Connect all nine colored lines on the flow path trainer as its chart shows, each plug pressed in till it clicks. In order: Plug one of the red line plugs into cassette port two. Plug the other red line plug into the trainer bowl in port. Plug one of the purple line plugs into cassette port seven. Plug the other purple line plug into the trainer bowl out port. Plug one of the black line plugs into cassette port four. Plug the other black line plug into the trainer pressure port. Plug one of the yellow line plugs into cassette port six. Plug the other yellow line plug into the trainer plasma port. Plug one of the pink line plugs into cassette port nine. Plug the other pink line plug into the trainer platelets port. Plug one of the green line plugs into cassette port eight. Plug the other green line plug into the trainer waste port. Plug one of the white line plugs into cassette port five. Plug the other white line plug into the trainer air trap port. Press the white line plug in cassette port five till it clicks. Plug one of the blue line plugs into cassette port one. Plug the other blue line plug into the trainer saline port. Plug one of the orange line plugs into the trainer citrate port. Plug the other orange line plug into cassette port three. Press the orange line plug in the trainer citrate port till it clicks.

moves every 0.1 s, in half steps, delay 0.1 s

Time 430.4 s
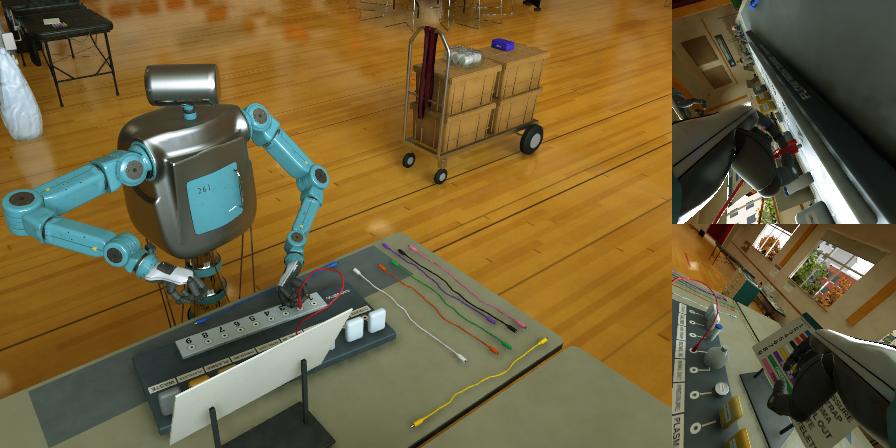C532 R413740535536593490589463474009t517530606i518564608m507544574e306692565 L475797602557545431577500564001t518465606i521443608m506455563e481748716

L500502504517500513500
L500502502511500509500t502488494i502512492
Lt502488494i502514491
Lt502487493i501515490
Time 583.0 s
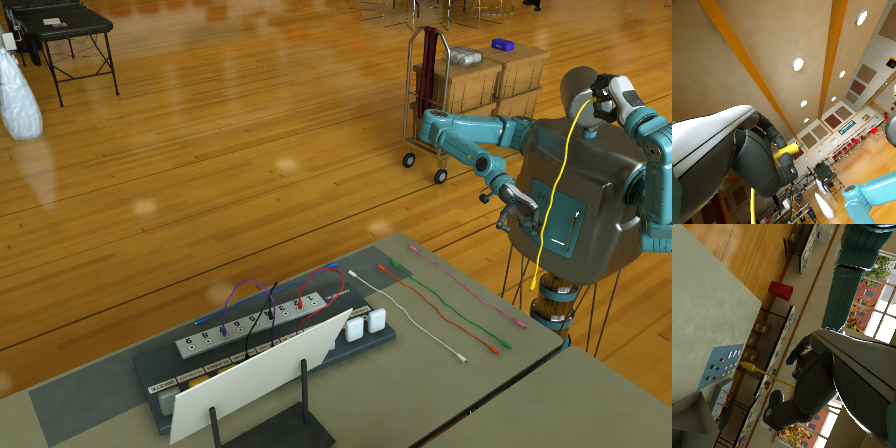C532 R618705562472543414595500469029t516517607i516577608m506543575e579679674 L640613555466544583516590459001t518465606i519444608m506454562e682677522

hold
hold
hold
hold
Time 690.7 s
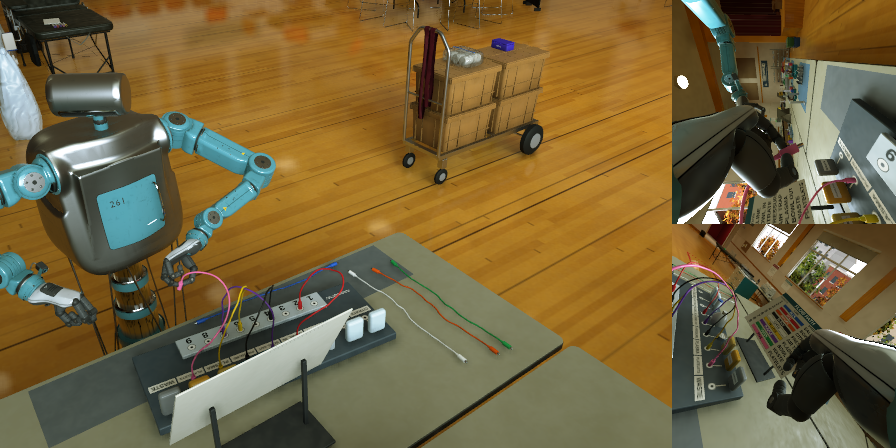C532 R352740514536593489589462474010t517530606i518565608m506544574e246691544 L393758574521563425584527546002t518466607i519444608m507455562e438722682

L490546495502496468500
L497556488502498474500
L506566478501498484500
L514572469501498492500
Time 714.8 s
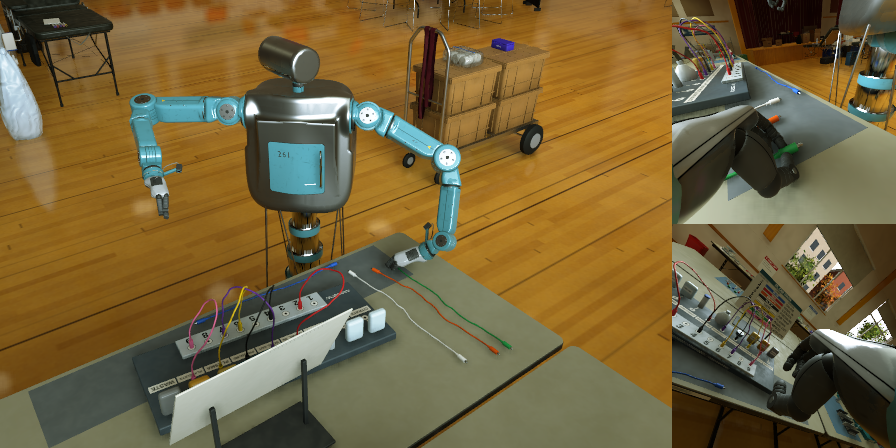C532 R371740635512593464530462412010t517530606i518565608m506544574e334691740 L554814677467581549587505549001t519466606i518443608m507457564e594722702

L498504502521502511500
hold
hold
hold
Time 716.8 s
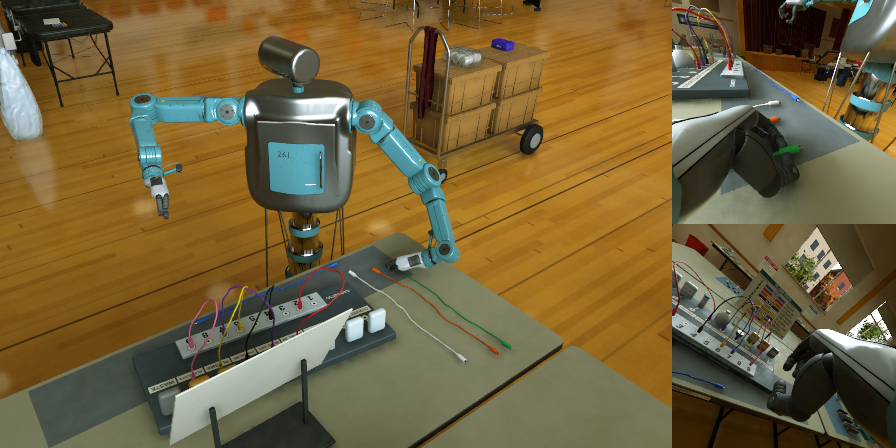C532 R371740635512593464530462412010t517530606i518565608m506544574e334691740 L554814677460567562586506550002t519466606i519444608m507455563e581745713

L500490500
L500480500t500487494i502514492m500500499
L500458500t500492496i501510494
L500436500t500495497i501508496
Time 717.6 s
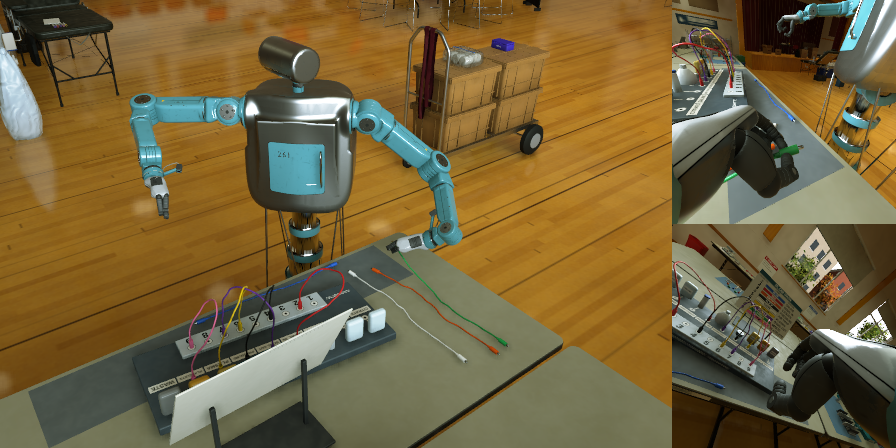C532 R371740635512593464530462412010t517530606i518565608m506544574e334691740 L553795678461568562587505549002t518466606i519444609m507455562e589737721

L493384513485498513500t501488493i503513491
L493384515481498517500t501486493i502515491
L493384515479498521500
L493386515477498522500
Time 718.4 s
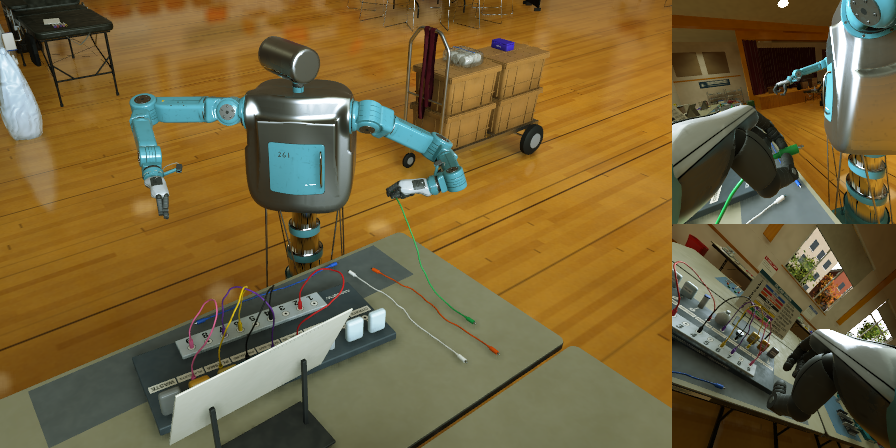C532 R371740635512593464530462412010t517530606i518565608m506544574e334691740 L549743684443572539580539544001t518466606i519445608m507455562e594728742

L476396536475498522500e476522530
L475398538475498522500e473530522
L486408525476498524500
L500420504474498524500
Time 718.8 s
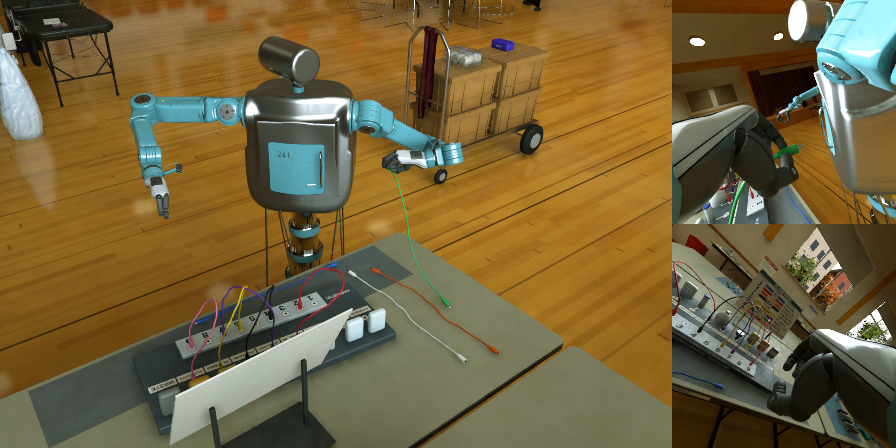C532 R371740635512593464530462412010t517530606i518565608m506544574e334691740 L544724690434570527574555538001t518466606i519445608m507455562e589732748

L522438470474498524500
L542454441474498524500
L555466422474498524500e521492432
L562472414473498522500e523484428
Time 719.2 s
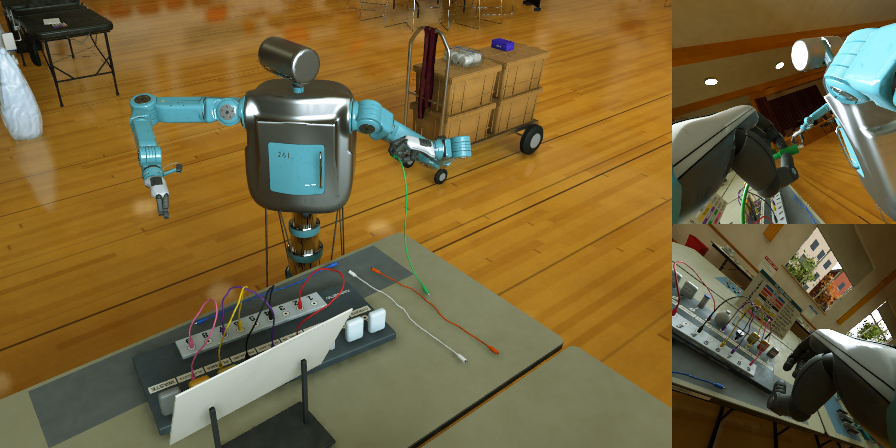C532 R371740635512593464530462412010t517530606i518565608m506544574e334691740 L547710685423563513564572526001t518466606i519445608m507455562e590734741

L564476409473498522500e523476424
L566478407473496520500e516478415
L564478409477496518500e508482407
L562476414481496513500e504478406
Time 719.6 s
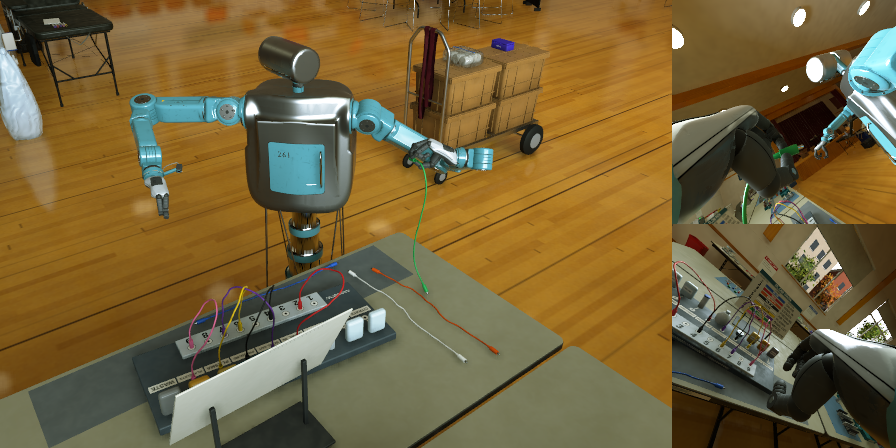C532 R371740635512593464530462412010t517530606i518565608m506544574e334691740 L562704663413550500550586510001t518466606i519445608m507455562e594730725

L551472426487498509500e500474414
L536466445490498505500
L522458466e501470454
L511452485e498480466
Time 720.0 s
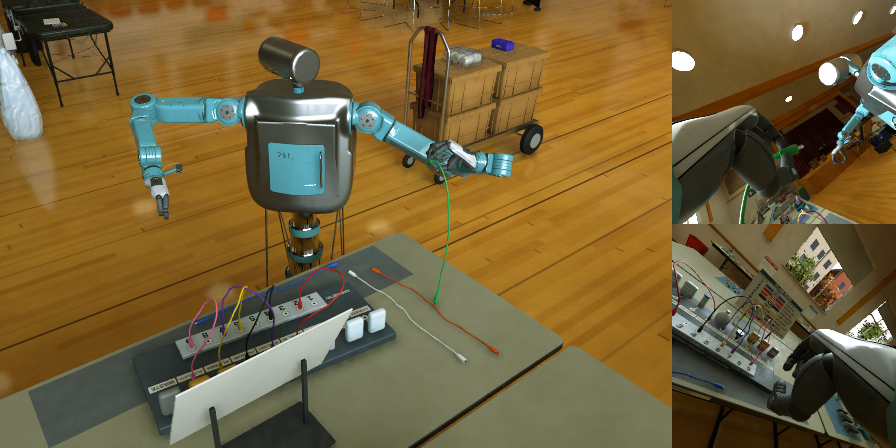C532 R371740635512593465530463412010t517530606i518565608m506544574e334691740 L571698650410544495544590503001t518466606i519445608m507455562e595724707

L502440496e500482474
L500432498e500480472
L500432500500500502500e500476474
L500440500e498478476
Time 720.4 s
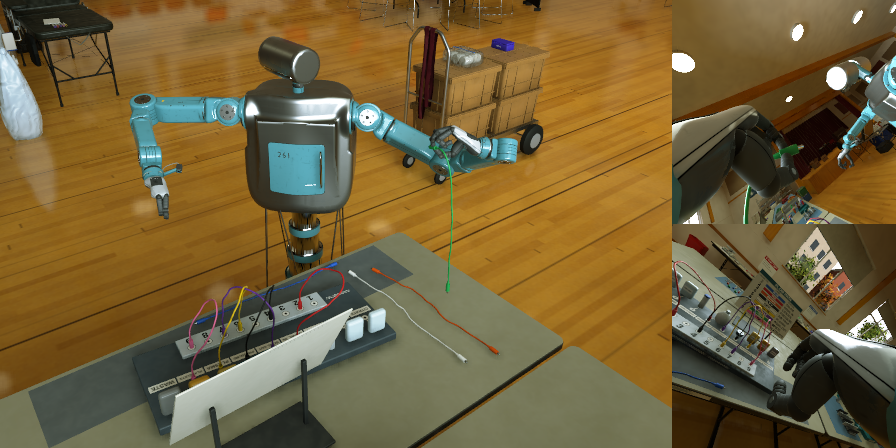C532 R371740635512593465530462412010t517530606i518565608m506544574e334691740 L573684648411545494544590503001t518466606i519445608m507455562e595720701

L500462500t502486492e499486484
L500484500
hold
L500500500
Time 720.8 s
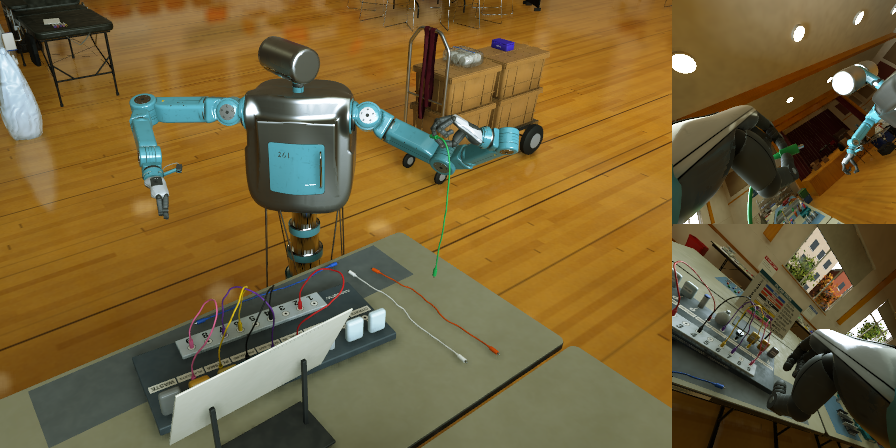C532 R371740635512593465530462412010t517530606i518565608m506544574e334691740 L572677648410544495544590503001t518466606i519445608m507455562e595716697

hold
hold
hold
hold
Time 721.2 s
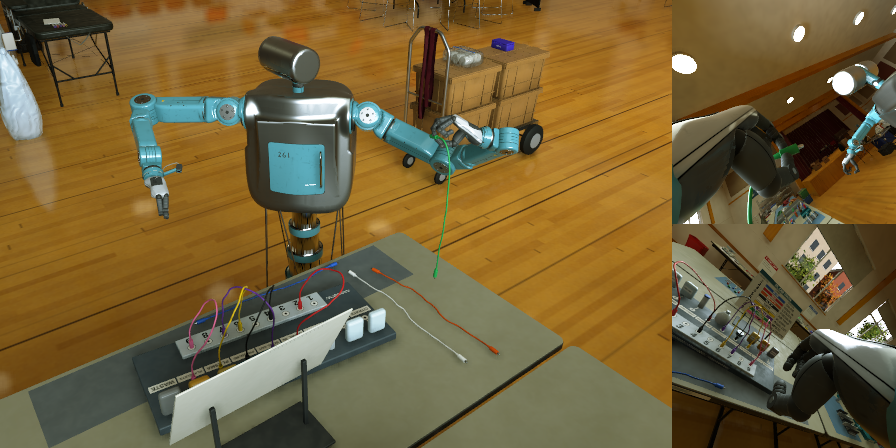C532 R371740635512593464530462412010t517530606i518565608m506544574e334691740 L572677648410544495544590503001t518466606i519445608m507455562e595716697

hold
hold
hold
hold
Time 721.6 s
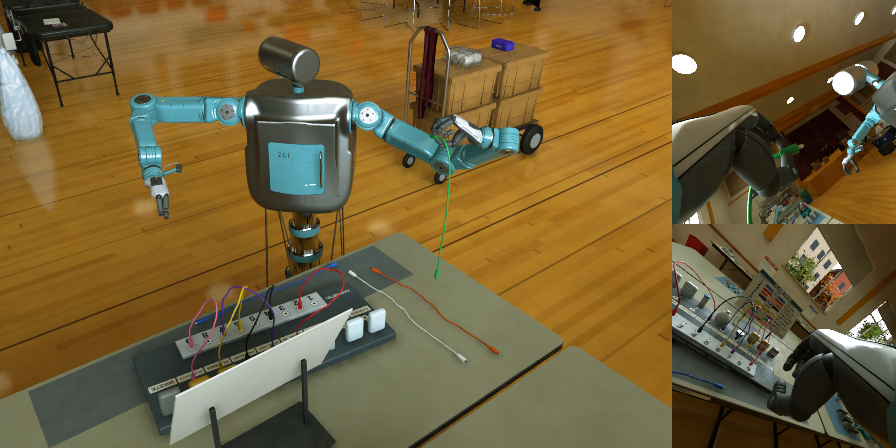C532 R371740635512593464530462412010t517530606i518565608m506544574e334691740 L572677648410544494544590503001t518466606i519445608m507455562e595716697

hold
hold
hold
hold
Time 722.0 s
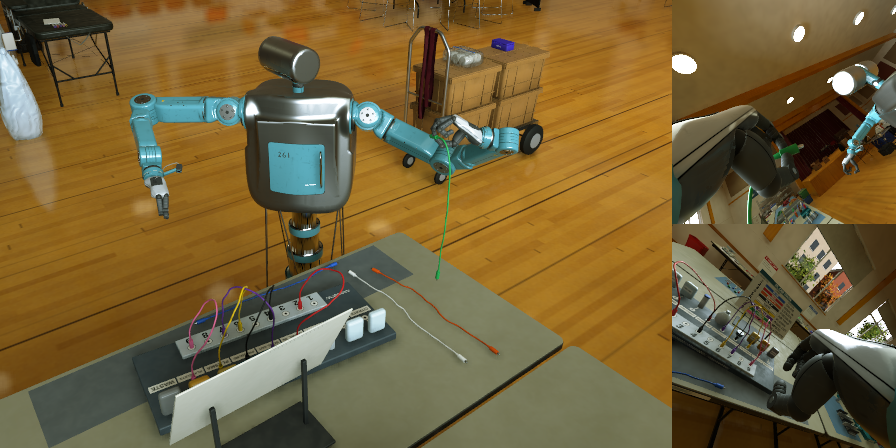C532 R371740635512593464530462412010t517530606i518565608m506544574e334691740 L572677648410544495544590503001t518466606i519445608m507455562e595716697

hold
hold
hold
hold
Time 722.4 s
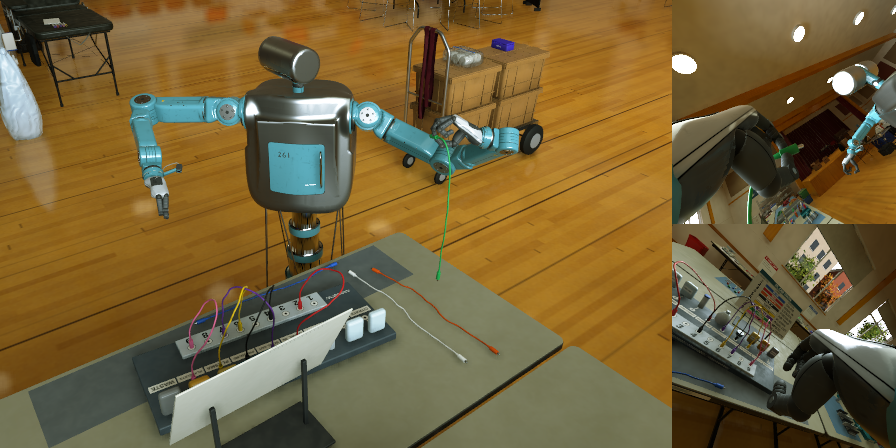C532 R371740635512593464530462412010t517530606i518565608m506544574e334691740 L572677648410544495544590503001t518466606i519445608m507455562e595716697

hold
hold
hold
L496498500
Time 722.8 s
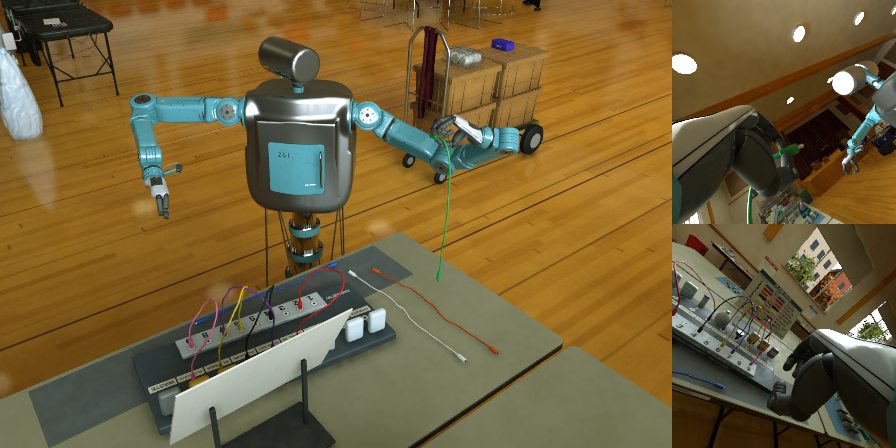C532 R371740635512593464530462412010t517530606i518565608m506544574e334691740 L572677648410544494544590503001t518466606i519445608m507455562e595716697

L492496503
L486494505
L480490507
L473486510e492516497
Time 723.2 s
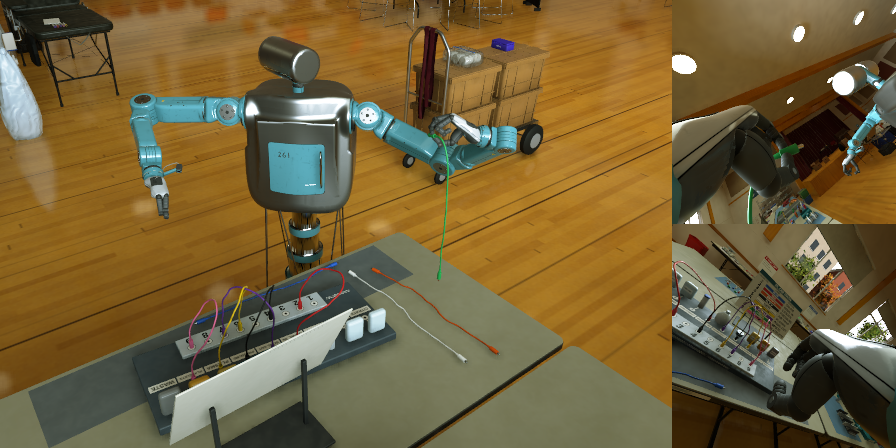C532 R371740635512593464530462412010t517530606i518565608m506544574e334691740 L571676649410544494544590503001t518466606i519445608m507455562e595717698

L465482512e487522491
L457478515e487520493
L451474517e490516497
L441472522e483520487
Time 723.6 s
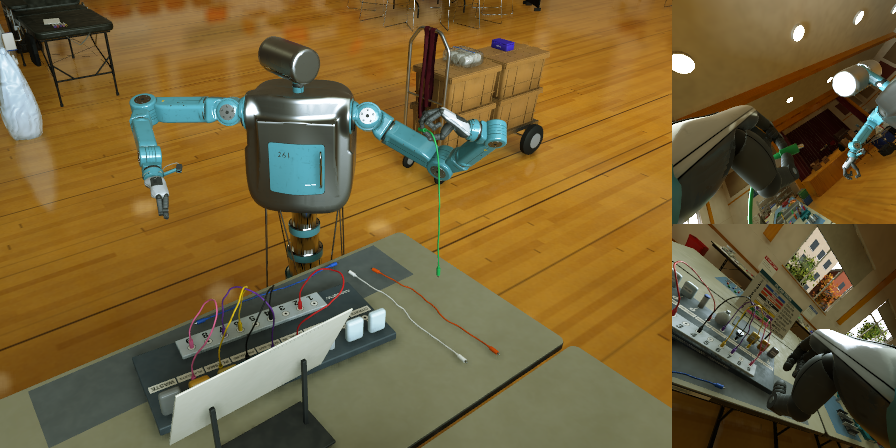C532 R371740635512593464530462412010t517530606i518565608m506544574e334691740 L562672652410544494544590503001t518466606i519445608m507455562e593721697

L436468524e483520483
L428462525
Rt500497500i500503500 L422460527
R508498501498496502500t499491500i499508500 L414456530
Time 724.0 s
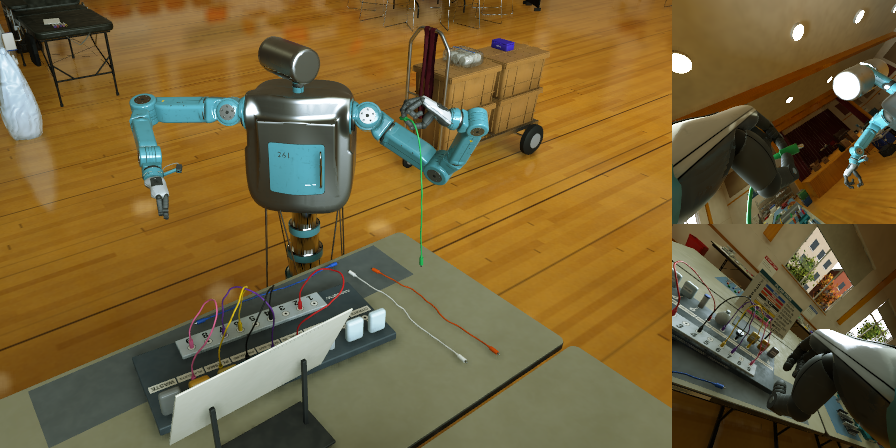C532 R371740635512593465530463412010t517530606i518565608m506544574e334691740 L550666656410544494544590503001t518466606i519445608m507455562e590724694

R520498503494494504500t498489502i498512500 L410454532
R540500501490488507500t498490501 L412456530
R556500502487480509500 L418458530e512470495
R572498503481474513500 L426462527
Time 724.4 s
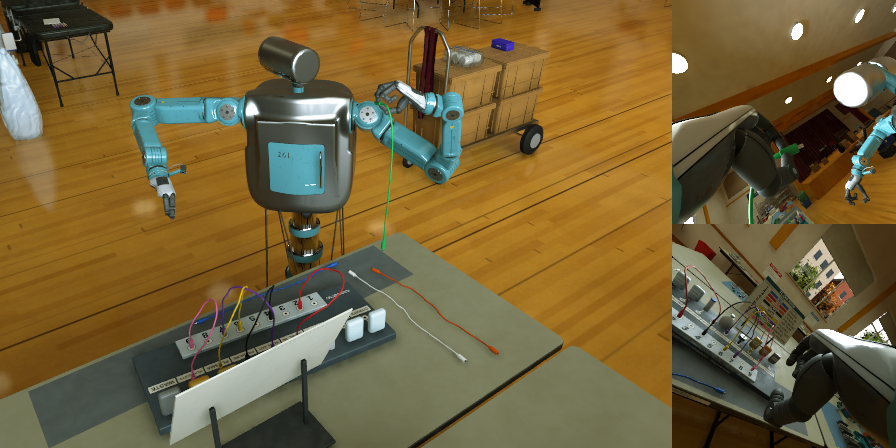C532 R377740635511591461538460417028t516518607i516577608m506544574e334693740 L529655663411544495544590503001t518466606i519445608m507455562e590721692

R580496503479472515500 L432466525
R584498498479472515500t501500500 L439468520
R584498496479472515500 L447472518
R586498496479470513500 L455476515
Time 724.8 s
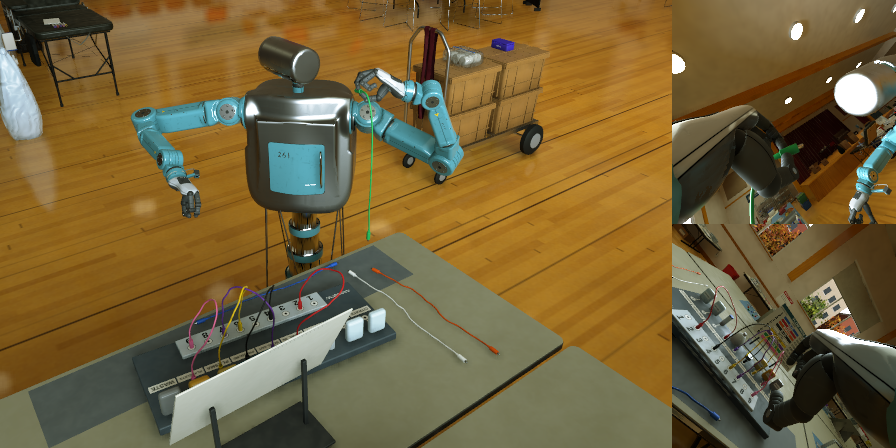C532 R393739635510586450558453433029t516516607i516577608m506544574e335702736 L515648668411544495544590503001t518466606i519445608m507455562e593713691

R586498494479470513500 L461480513
R584498492477470516500 L469484510
R586498492477470516500 L476488508e506478502
R588500494479472515500 L486492505e504482502
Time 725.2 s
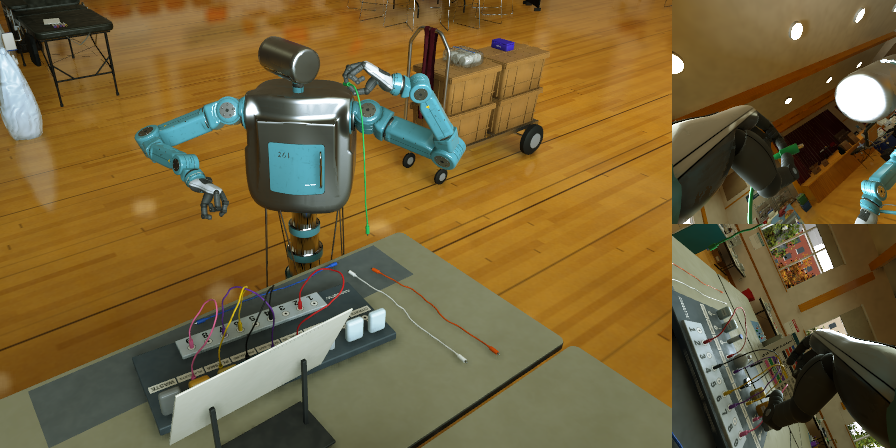C532 R411738633513578439575452455029t516517607i516577608m506544574e339716728 L507644671410544495544590503001t518466606i519445608m507455562e594707689

R592498494479472515500 L492494503
R594498498479470515500
R594498502479470515500 L498498500
R597500511479472515500
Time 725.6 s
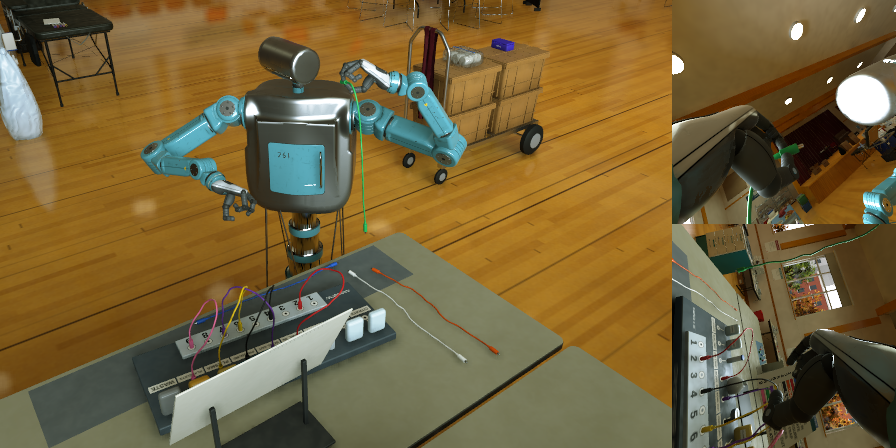C532 R431738632519569431588456480029t516517607i516577608m506544574e346726717 L506643671410544495544590503001t518466606i519445608m507455562e594704689

R602498519479472515500
R602498525479470515500
R600498527479470513500
R599498533479470513500
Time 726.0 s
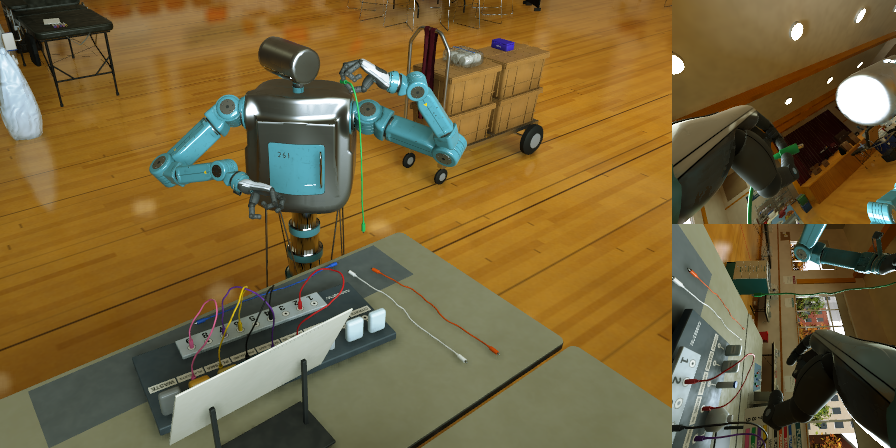C532 R453737636526560425594466505029t516517607i516577608m506544574e356733705 L506643671410544494544590503001t518466606i519445608m507455562e594704689

R599498539479470515500
R597498545479470515500
R593498548479472515500
R588498554479472515500
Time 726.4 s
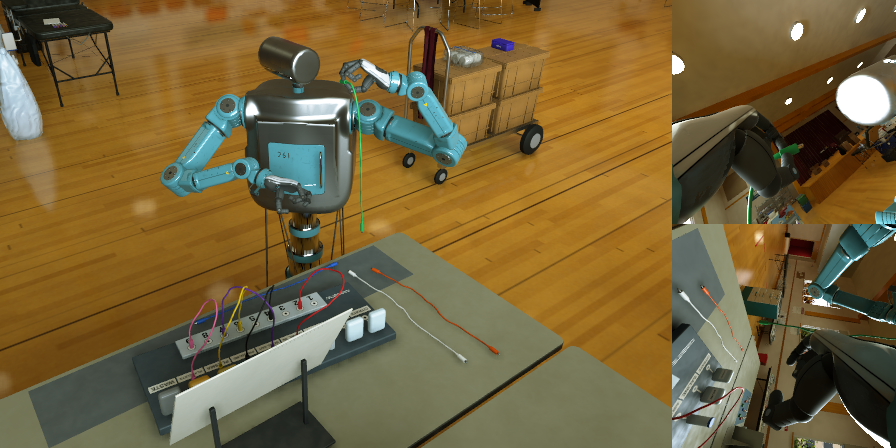C532 R474736645536552423593479530029t516517607i516577608m506544574e367736694 L506643671410544494544590503001t518466606i519445608m507455562e594704689

R582498561479470515500
R572498561481472513500
R560498556485478511500
R541498541489484509500
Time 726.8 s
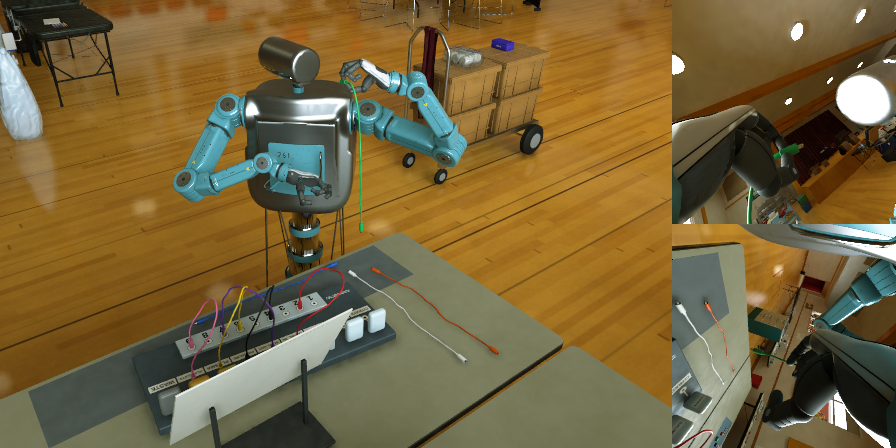C532 R491736657547545424587495550029t516517607i516577608m506544574e379737686 L506643671410544495544590503001t518466606i519445608m507455562e594704689

R524498524494490506500
R511500511498494502500
hold
R500500500500500500500
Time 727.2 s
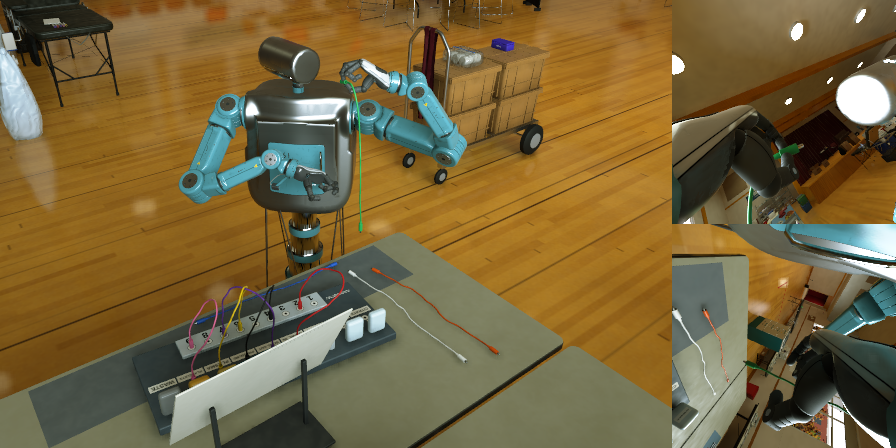C532 R495735662550543425583500556029t516517607i516577608m506544574e385737683 L506643671410544495544590503001t518466606i519445608m507455562e594704689

hold
R500500500
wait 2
Re502506506
Re513530521
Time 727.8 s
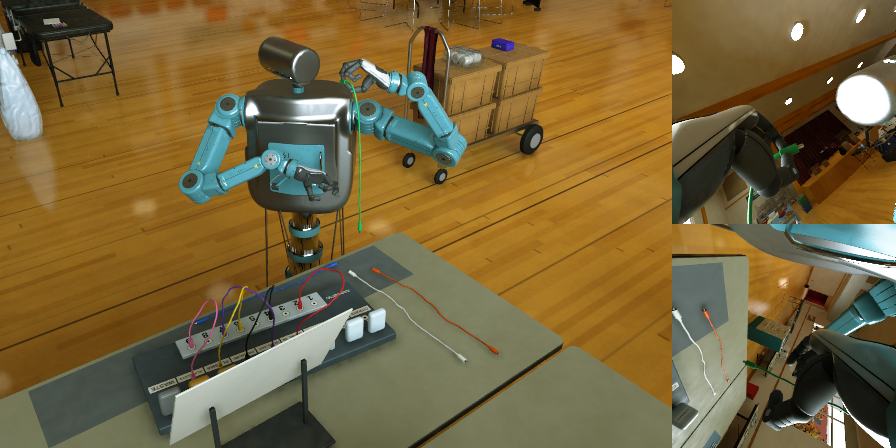C532 R495735662550543425583500555029t516517607i516577608m506544574e385737683 L506643671410544495544590503001t518466606i519445608m507455562e594704689

Re527554538
Re537564550
Re546564555
Re552560559
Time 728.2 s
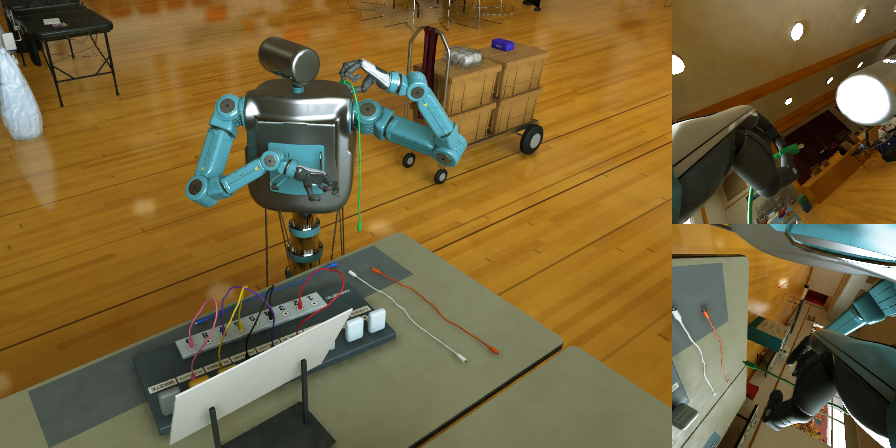C532 R495735662550543425583500556029t516517607i516577608m506544574e390746690 L506643671410544495544590503001t518466606i519445608m507455562e594704689

Re558554562
Re565548564
Re571542565
Re577536567
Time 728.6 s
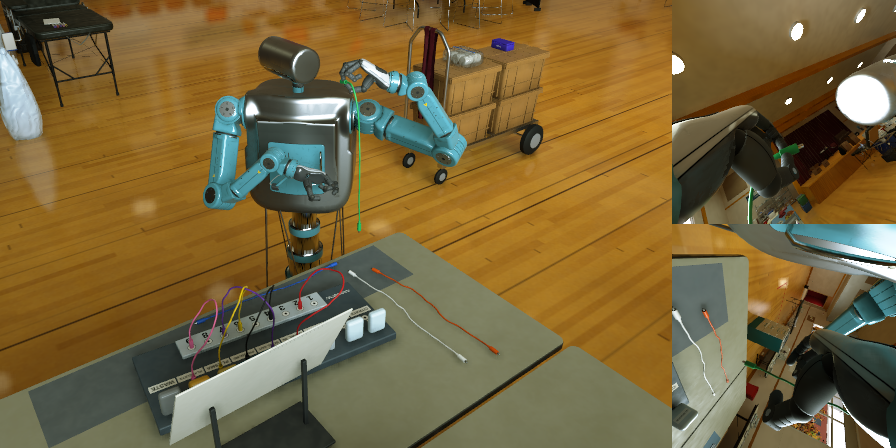C532 R495735662550543425583500556029t516517607i516577608m506544574e401757702 L506643671410544494544590503001t518466606i519445608m507455562e594704689

Re560522550
hold
hold
hold
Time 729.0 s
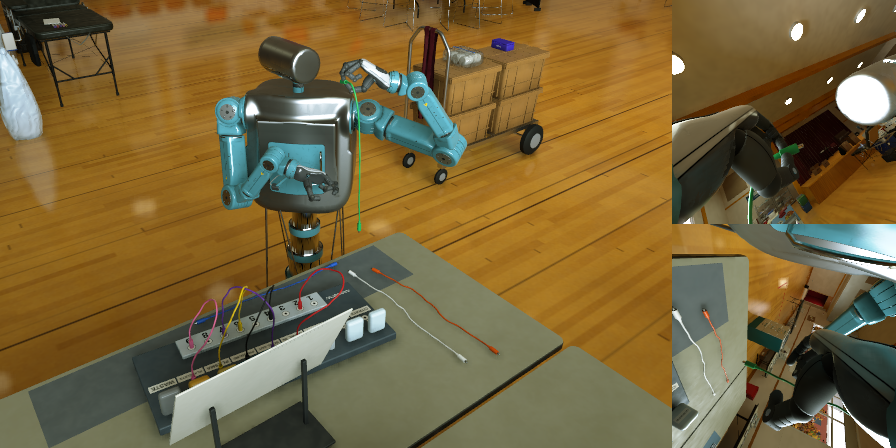C532 R495735662550543425583500556029t516517607i516577608m506544574e412762712 L506643671410544495544590503001t518466606i519445608m507455562e594704689

hold
R510506499
R520516497e496498494
R538530491e487494483
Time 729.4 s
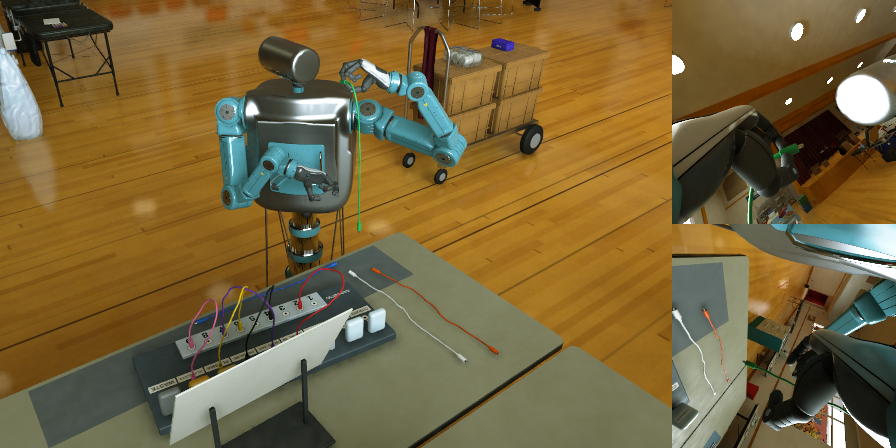C532 R496736662550543425583500555029t516517607i516577608m506544574e413762712 L506643671410544494544590503001t518466606i519445608m507455562e594704689

R549540487e486490473
R557546486e490488469
R555546488e502490478
R543536491
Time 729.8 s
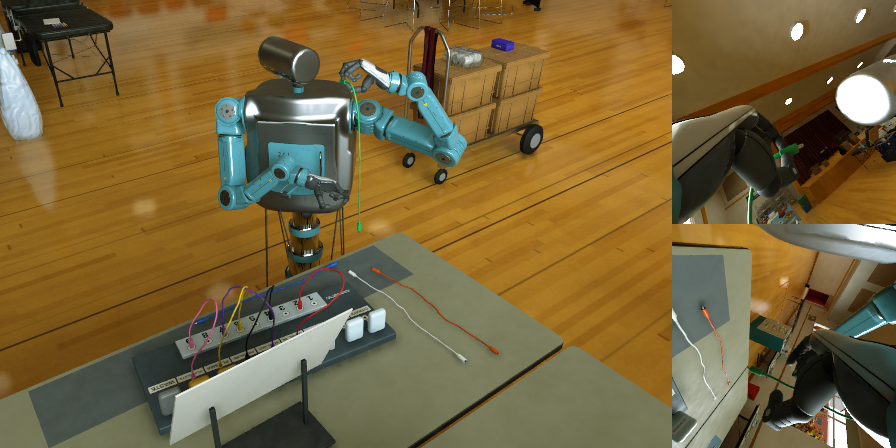C532 R506743660550543425583500555029t516517607i516577608m506544574e411760708 L506643671410544494544590503001t518466606i519445608m507455562e594704689

R528522496
R514510497
R504504500
hold
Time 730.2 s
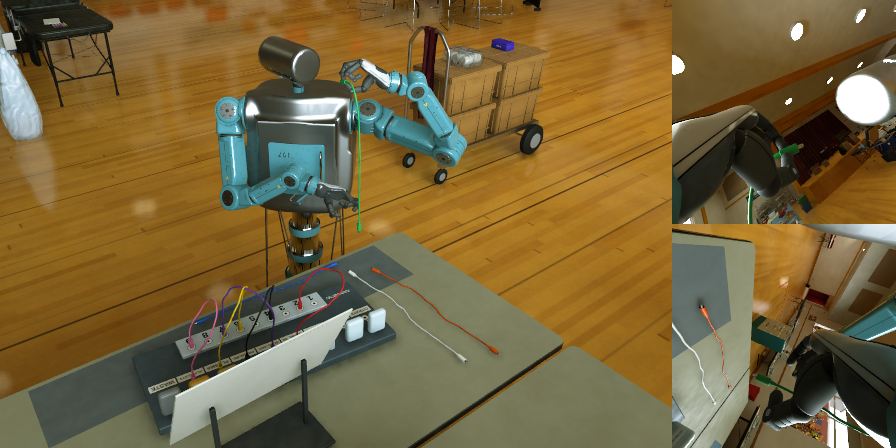C532 R512749658550543425583500555029t516517607i516577608m506544574e413760707 L506643671410544494544590503001t518466606i519445608m507455562e594704689

hold
hold
R509506491
R519516483
R530524474e506486472
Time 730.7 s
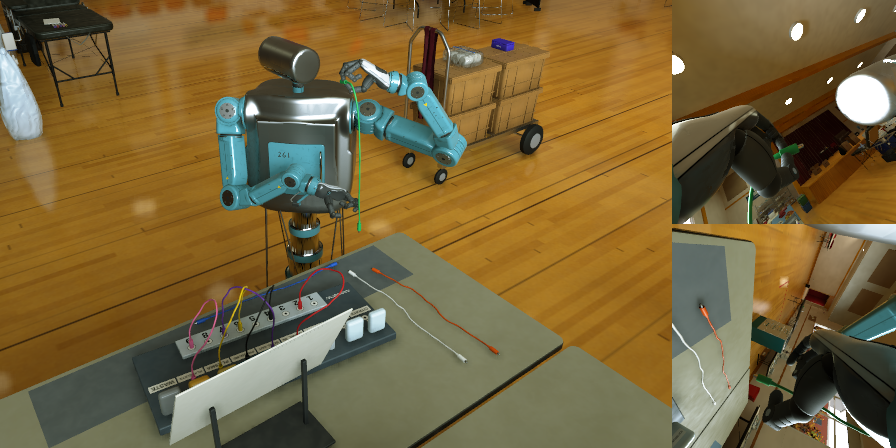C532 R513749658550543425583500555029t516517607i516577608m506544574e413760706 L506643671410544494544590503001t518466606i519445608m507455562e594704689

R536526467e499474452
R532522464e498470448
R526514466e501470452
R524508468e503470456
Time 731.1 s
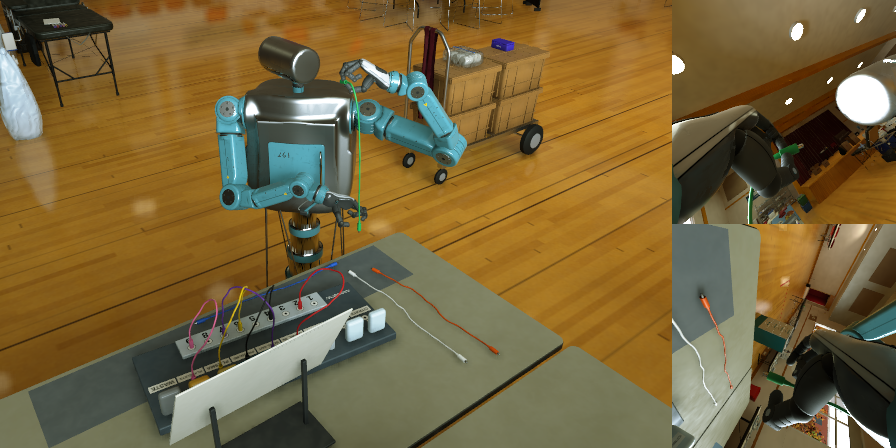C532 R519754652550543425583500555029t516517607i516577608m506544574e415755698 L506643671410544494544590503001t518466606i519445608m507455562e594704689

R522504470t500504499i500497500e503468458
R516504475t500503499i500498499e502472466
R511502481t500505499i501496499m500500498e500480476
Rt500499500i500499500m501500500
